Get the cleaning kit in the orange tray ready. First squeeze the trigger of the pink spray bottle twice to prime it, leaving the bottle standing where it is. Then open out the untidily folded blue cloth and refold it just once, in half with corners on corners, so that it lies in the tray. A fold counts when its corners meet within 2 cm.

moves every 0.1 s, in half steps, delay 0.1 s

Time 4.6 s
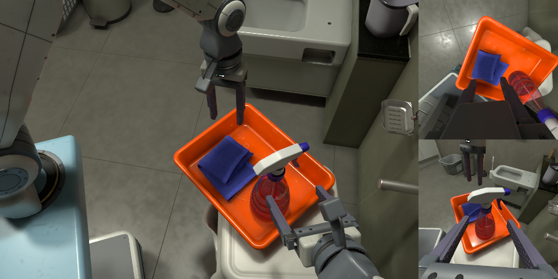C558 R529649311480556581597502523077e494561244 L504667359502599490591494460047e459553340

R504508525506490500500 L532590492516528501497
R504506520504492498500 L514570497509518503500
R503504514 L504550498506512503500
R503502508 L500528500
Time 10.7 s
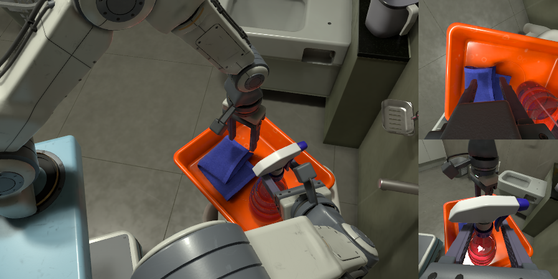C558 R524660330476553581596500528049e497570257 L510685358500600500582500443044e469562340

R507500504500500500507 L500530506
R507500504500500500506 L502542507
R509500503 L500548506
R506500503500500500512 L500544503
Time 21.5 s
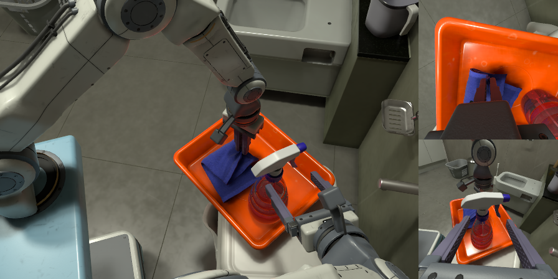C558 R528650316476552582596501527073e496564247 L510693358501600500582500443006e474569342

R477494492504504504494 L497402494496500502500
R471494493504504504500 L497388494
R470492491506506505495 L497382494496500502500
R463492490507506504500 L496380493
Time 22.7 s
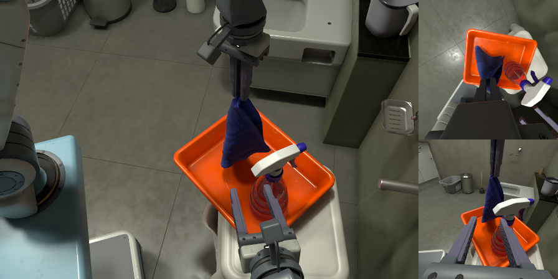C558 R508646311488539591599506511042e487555243 L508634355499600493581496442006e446544331

R460498499503508500497 L498454496496528499500
R466504504503506500500 L497472497494542497500
R472506509503504500496 L496484496493552496500
R476510514501502499500 L496488496494562495500
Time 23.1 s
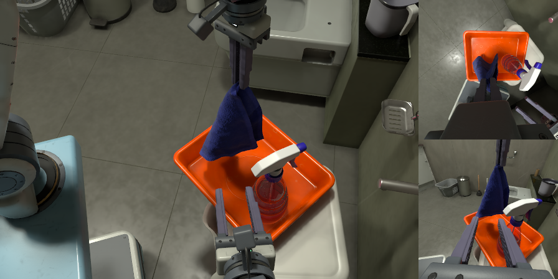C558 R502646311492537593600505507035e485553244 L507628355499599490566493426006e445543331

R479510516503500497497 L497490494493568493500
R485514519501500496500 L497488494493572493500
R489516523501498496497 L497488494491572492500
R494516524501498496500 L497490494491570492500
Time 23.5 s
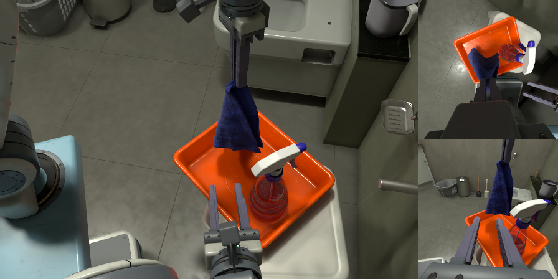C558 R499648314493536593600503507030e485554246 L507626354498599487536488407006e444543331

R495516523501498496500 L497490494491566492500
R496514519 L497492497493556493500
R498510514500498497500 L497492497496546493500
R500506511 L499494499497532494500
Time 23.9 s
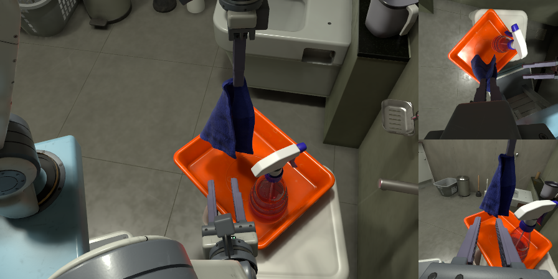C558 R498651318492536593600501508029e487557251 L506624353497598483496483402006e445543332

R500506508500498497497 L499496499498522496500
hold
hold
R499500501
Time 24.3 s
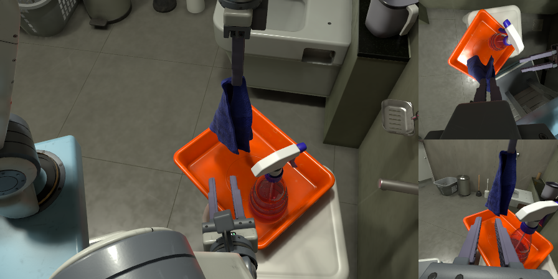C558 R498652319492536593600500509026e487558251 L506624353497598482486482403006e444543332

hold
hold
hold
hold
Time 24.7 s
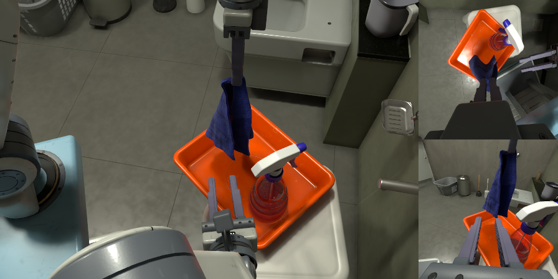C558 R498652319492536593600500509026e487558252 L506624353497598482486482403006e444543332

hold
hold
hold
hold
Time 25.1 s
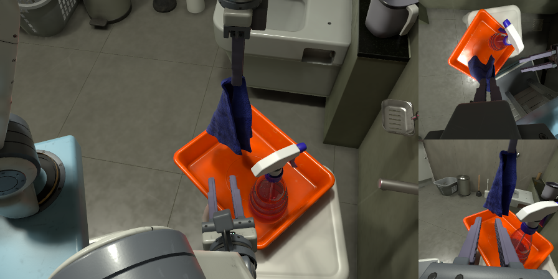C558 R498652319492536593600500509026e487558252 L506624353497598482486482403006e444543332

hold
hold
hold
hold
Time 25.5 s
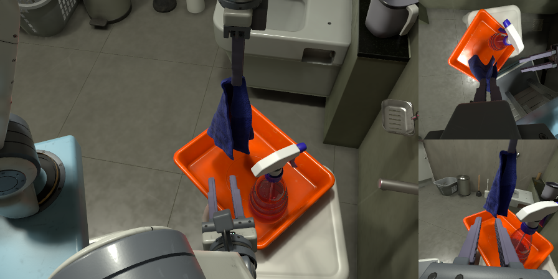C558 R498652319492536593600500509026e487558252 L506624353497598482486482403006e444543332

hold
hold
hold
hold
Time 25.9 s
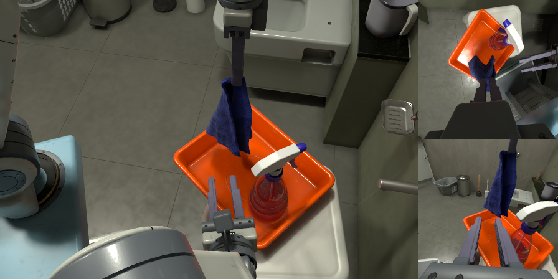C558 R498652319492536593600500509026e487558252 L506624353497598482486482403006e444543332

hold
hold
hold
hold
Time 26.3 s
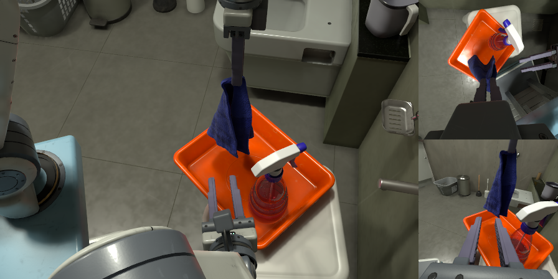C558 R498652319492536593600500509026e487558252 L506624353497598482486482403006e444543332

hold
hold
hold
hold
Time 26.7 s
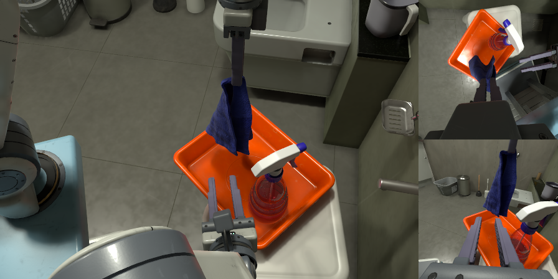C558 R498652319492536593600500509026e487558252 L506624353497598482486482403006e444543332

hold
hold
hold
hold
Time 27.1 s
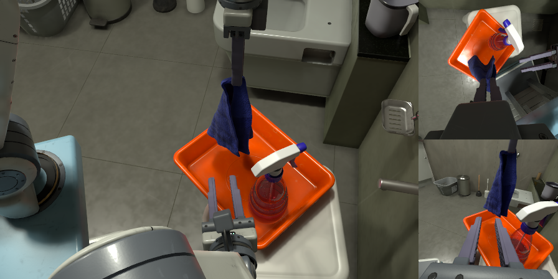C558 R498652319492536593600500509026e487558252 L506624353497598482486482403006e444543332

hold
hold
hold
hold
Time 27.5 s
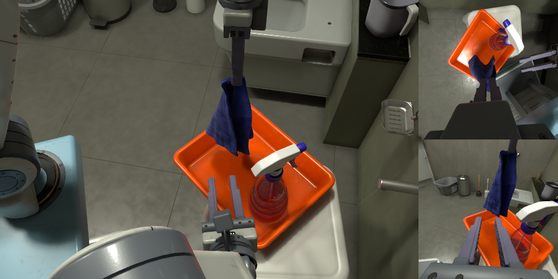C558 R498652319492536593600500509026e487558252 L506624353497598482486482403006e444543332

hold
hold
L500498497500504500500
L500496494499510499500
L498492487500520497500
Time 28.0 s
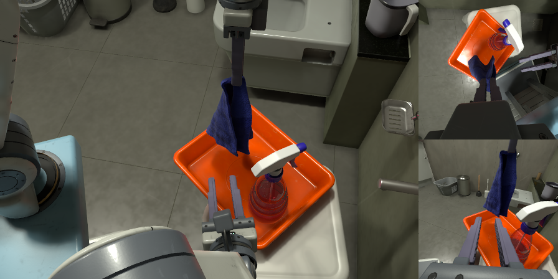C558 R498652319492536593600500509026e487558252 L506624353497598482485482403006e445543332

L498490482498530496500
L498486473500542494500
L497482468500552494500
L496480463500560494500
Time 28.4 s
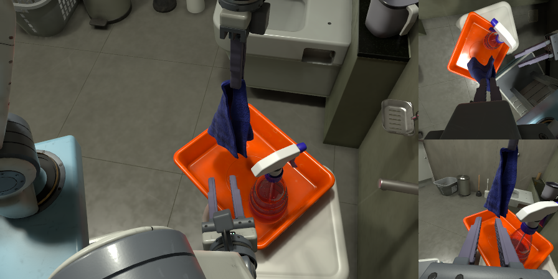C558 R498652319492536593600500509026e487558252 L506621349496598483463482409006e443542329

L496480463500560494500
L496482469498554496500
L496484475498544496500
L498488482498532496500
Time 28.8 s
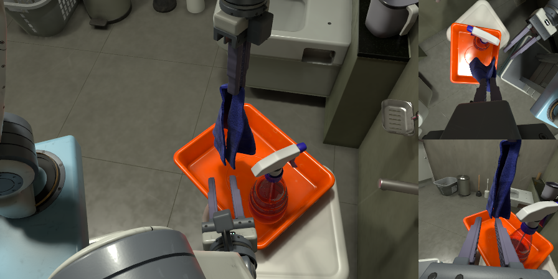C558 R498652319492536593600500509026e487558252 L505619343494598484437484424006e443541327

L498492487497520497500
L498496493499510499500
hold
hold
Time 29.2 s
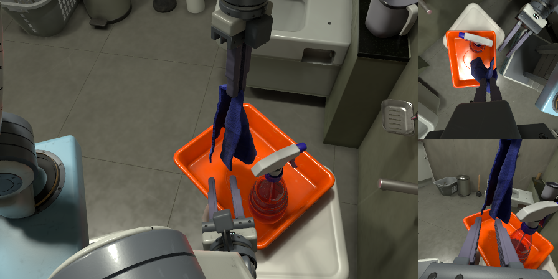C558 R498652319492536593600500509026e487558252 L505617341493598484428484432006e442541326

hold
hold
hold
hold
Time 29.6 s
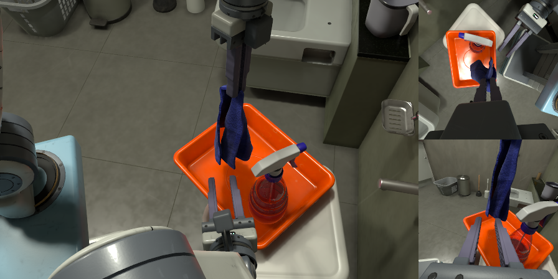C558 R498652319492536593600500509026e487558252 L505617341493598484428484432006e442541326

hold
hold
hold
hold
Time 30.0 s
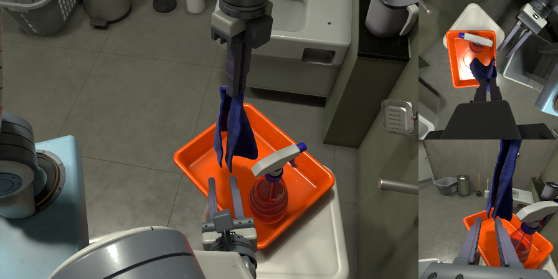C558 R498652319492536593600500509026e487558252 L505617341493598484428484432006e442541326

hold
hold
hold
hold
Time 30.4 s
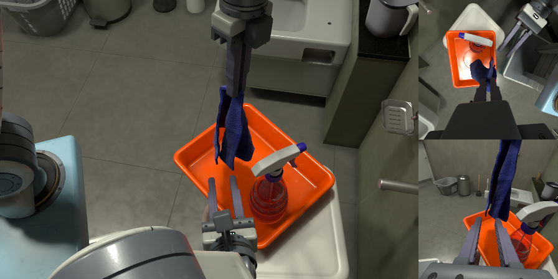C558 R498652319492536593600500509026e487558252 L505617341493598484428484432006e442541326

hold
hold
hold
hold
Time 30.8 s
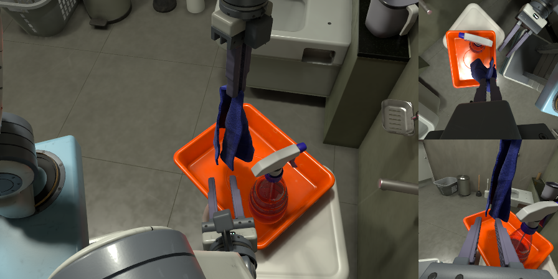C558 R498652319492536593600500509026e487558252 L505617341493598484428484432006e442541326

hold
hold
hold
hold
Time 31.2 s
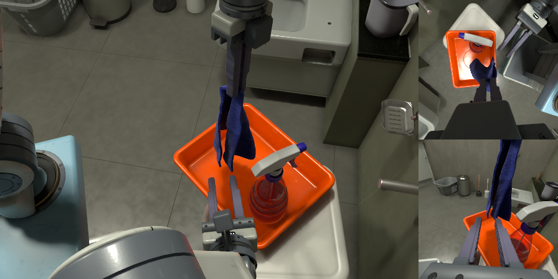C558 R498652319492536593600500509026e487558252 L505617341493598484428484432006e442541326

hold
hold
hold
hold
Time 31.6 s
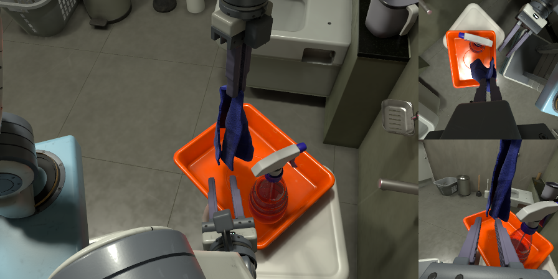C558 R498652319492536593600500509026e487558252 L505617341493598484428484432006e442541326

hold
hold
R497504506
R493508513
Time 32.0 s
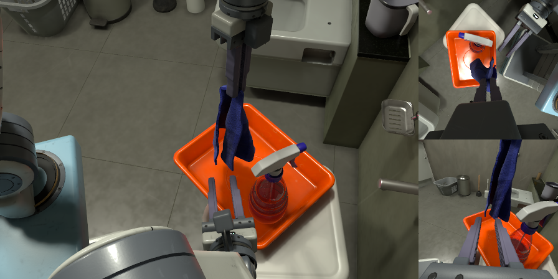C558 R498652319492536593600500509026e487558252 L505617341493598484428484432006e442541326

R487516529
R483522542
R483522550
R486520553
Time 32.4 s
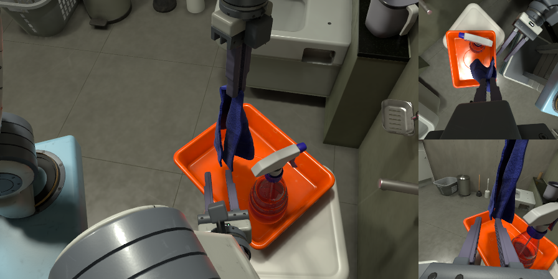C558 R496655324492536593600500509026e487560256 L505617341493598484428484432006e442541326

R490514551
R493512548
R497506538
R498506528
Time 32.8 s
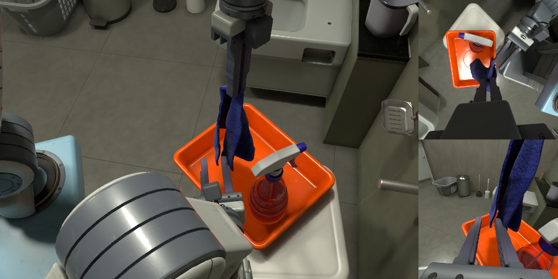C558 R494657333492536593600500509026e486563263 L505617341493598484428484432006e442541326

R499502516
hold
hold
R500500500500500500474
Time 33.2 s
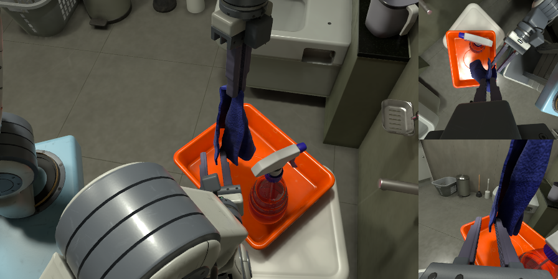C558 R494658336492536593600500509026e485564265 L505617341493598484428484432006e442541326

hold
hold
hold
hold
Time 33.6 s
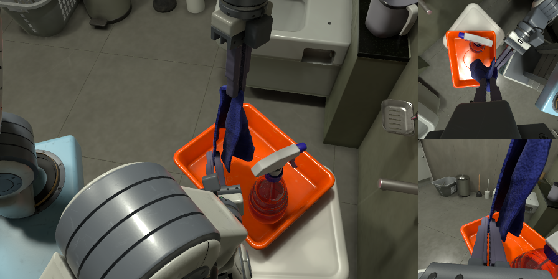C558 R494658336492536593600500509003e485564265 L505617341493598484428484432006e442541326

hold
hold
hold
hold
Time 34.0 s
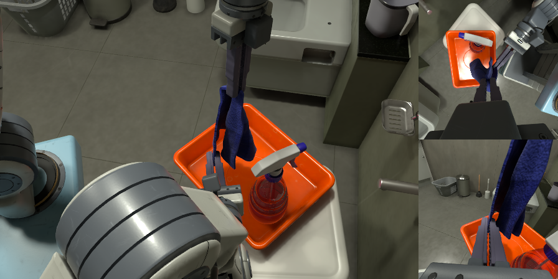C558 R494658336492536593600500509003e485564265 L505617341493598484428484432006e442541326

hold
hold
hold
hold
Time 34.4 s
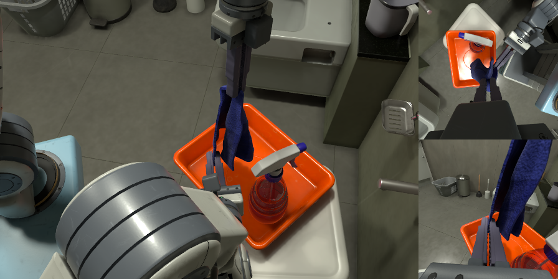C558 R494658336492536593600500509003e485564265 L505617341493598484428484432006e442541326

hold
hold
hold
hold
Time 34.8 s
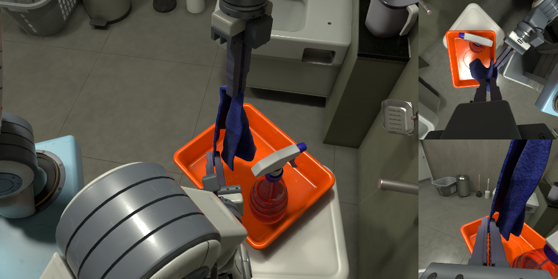C558 R494658336492536593600500509003e485564265 L505617341493598484428484432006e442541326

hold
hold
hold
hold
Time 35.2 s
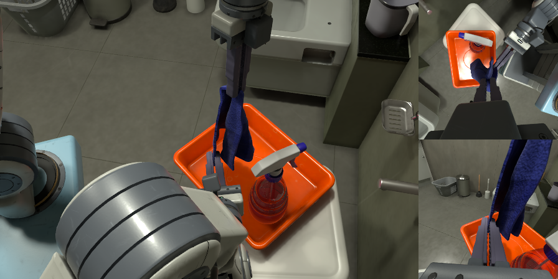C558 R494658336492536593600500509003e485564265 L505617341493598484428484432006e442541326

hold
hold
R500496500497502500500 L504500501500496500500
R501492499493506499500 L509500503500490500500
R501486496483510498500 L516500507500480497500
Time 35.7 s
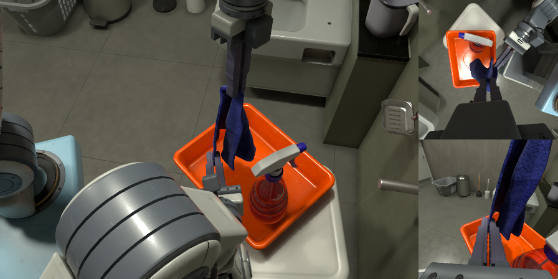C558 R494658336492537593600500508003e484562265 L505617341493598484429484432006e442541326

R503480491474516495500 L523500511500468497500
R504470490466522496500 L532500516498456496500
R505464486460530496500 L540504518497444494500
R505458483456538497500 L547510522494434495500
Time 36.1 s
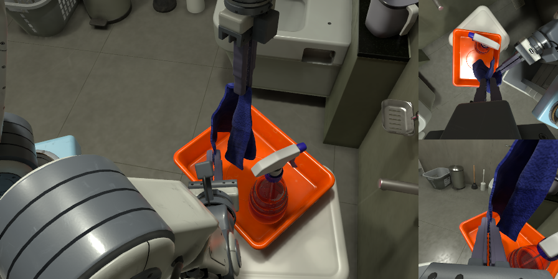C558 R494654334502550586600498499003e472551260 L510617343498598483444485419006e444542328

R506456479456542500500 L550518522491430495500
R506458479459546503500 L552526524490428493500
R509462478461546504500 L552534524488426495500
R508470480459544503500 L552542524487426496500
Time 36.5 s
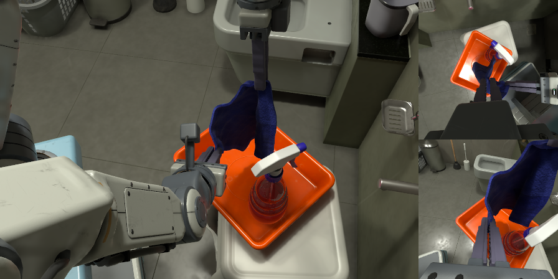C558 R496647331522570568597494475003e455542253 L518621347510597479481482404006e447544331

R509476481458540502500 L549550524484428496500
R511484483458546504500 L547556522481430496500
R514488483461552510500 L545560520480432498500
R514494485465558514500 L540560518480436498500
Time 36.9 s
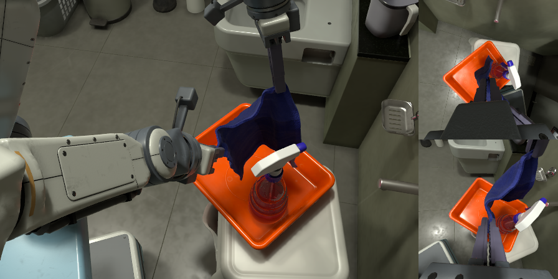C558 R497643329533583546589488457003e450540252 L526628351520595477517474405006e450546334

R512498487471558517500 L535556516482442499500
R508500491475550515500 L527548512484452499500
R507502493481542515500 L523538508487464499500
R505502494488530510500 L514526505490474499500
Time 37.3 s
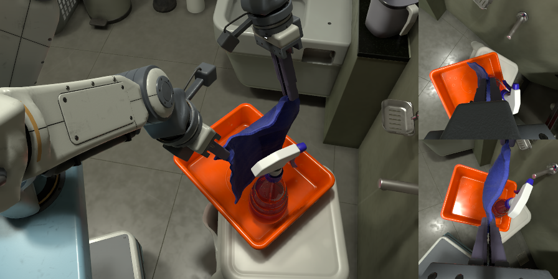C558 R499642327536592517572485432003e451543259 L532638354529593475548464420006e454550338

R504502496492520506500 L509516503493484499500
R503500497 L504508501
L503504500499496499500
hold
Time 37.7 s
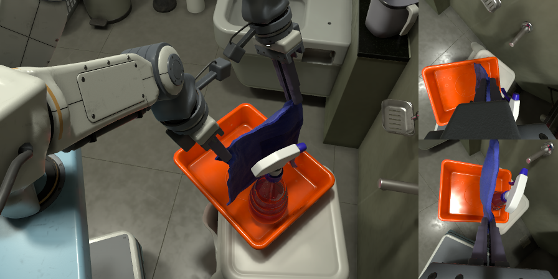C558 R500642326534594506562483423003e453546264 L534642355532591474557460429006e456551339

hold
hold
hold
hold
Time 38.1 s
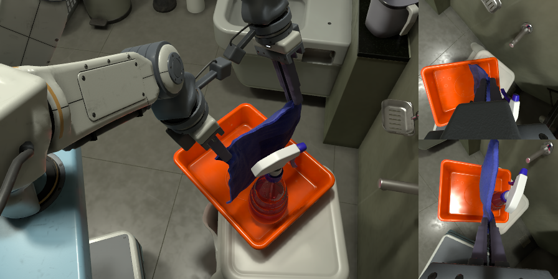C558 R500642326534594506562483423003e453546264 L534642355533591475558459429006e456551339

hold
hold
hold
hold
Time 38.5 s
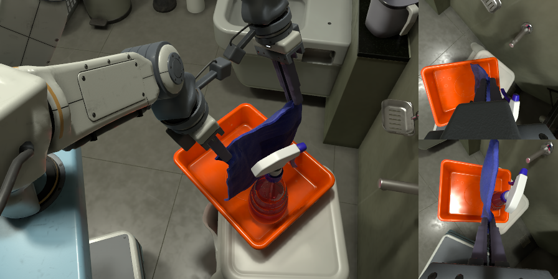C558 R500642326534594506562483423003e453546264 L534642355533591475558459429006e456551339

hold
hold
hold
hold
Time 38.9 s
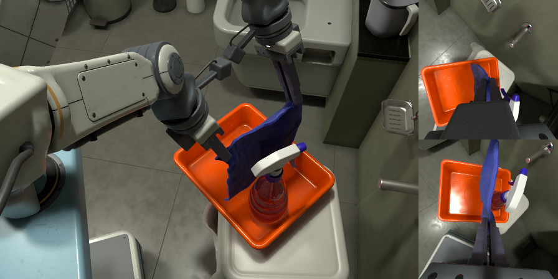C558 R500642326534594506562483423003e453546264 L534642355533591475558459429006e456551339

hold
hold
hold
hold
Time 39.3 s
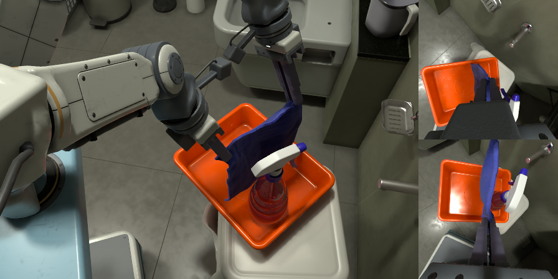C558 R500642326534594506562483423003e453546264 L534642355533591475558459429006e456551339

R500498503 L499504501
R499498504 L499512504
R499510504 L499524504
R499524501 L500534503
R499536501 L499540501
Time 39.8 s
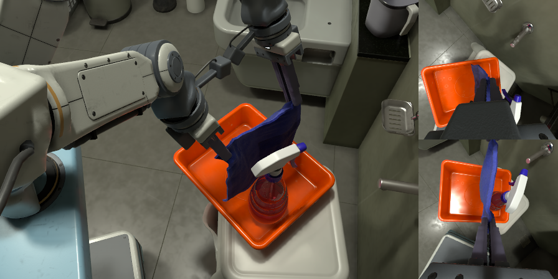C558 R500643327534594506562483423003e453546265 L534644355533591475558459429006e457552340

R497540503 L497544503
R491538513 L489540512
R480536525 L481534523
R470534535 L470532535
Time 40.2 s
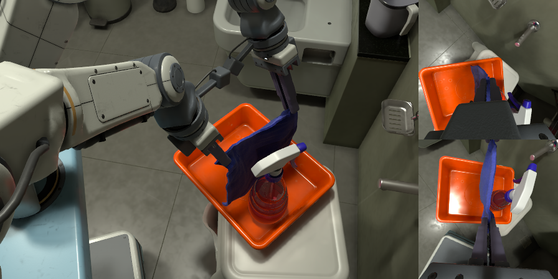C558 R499650328533594506562483423003e454549268 L533652356533591475558459429006e458554342

R465534544 L465534544
R463538545 L462538547
R463544545 L462542547
R465548541 L465546544
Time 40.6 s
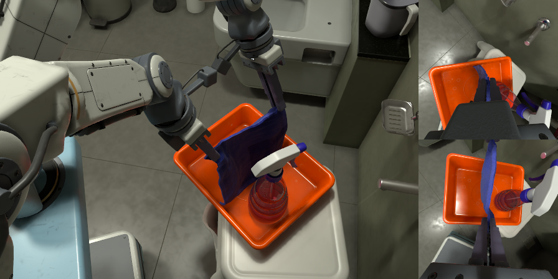C558 R493656335534594506562483423003e453554276 L527658363533591474558459429006e458556347

R467550541 L467550541
R469552539 L467550538
R470554538 L467552538
R471554534 L470548535501500501500
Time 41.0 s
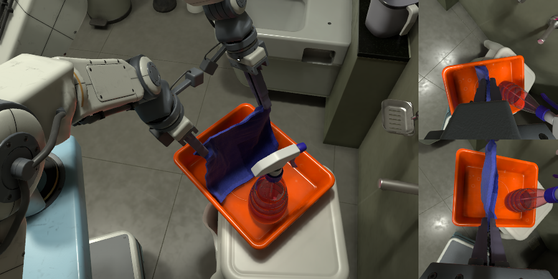C558 R487665342534594506562483423003e451560283 L521666370533591474558459429006e458559353

R474548531 L474546533
R478538523 L480534525
R485526516 L485524519
R492514509 L492512509
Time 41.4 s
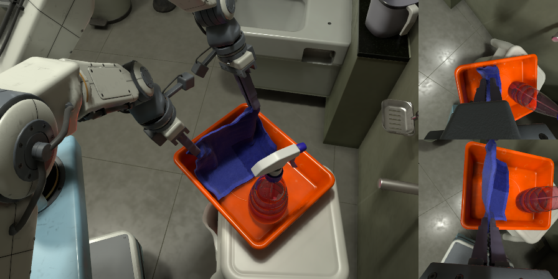C558 R483672346534594506562483423003e450565288 L517673375532591475558460429006e458562357

hold
hold
hold
R504502496 L503502497500500503500
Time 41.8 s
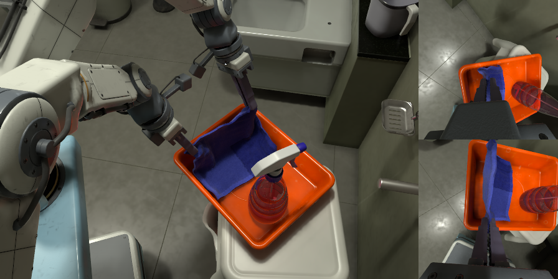C558 R482674347534594506562483423003e449566289 L516675376532591475558460429006e458563358

R508506491 L505506494502500504500
R518514484504500498500 L509514487502500510500
R525524479507500498500 L513520480505502515500
R532534472508500497500 L518528475505502518500
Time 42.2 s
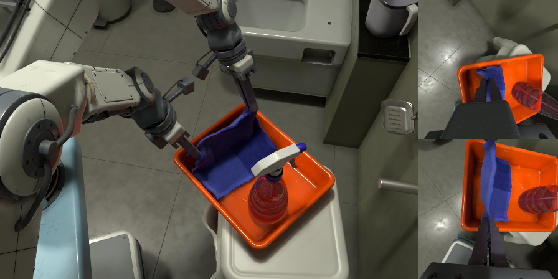C558 R485676345534594508562484423003e451566289 L517677375528593476559464428006e461565357

R536540470508500497500 L518536475506502520500
R533546471 L516546477505502518500
R530550473506500497500 L516550477505502518500
R527552476506500497500 L513552480505500515500
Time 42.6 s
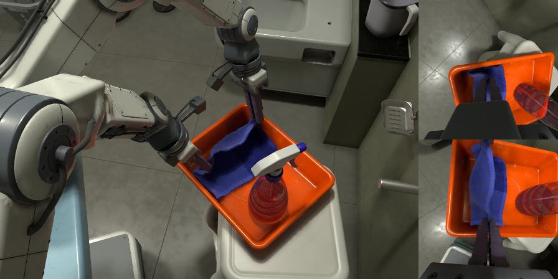C558 R490682341535593511562486423003e454566288 L520683371518596478562472427006e466568355

R523550478 L512548481505500513500
R518538484504500498500 L509538487503500508500
R511528488 L507528490
hold
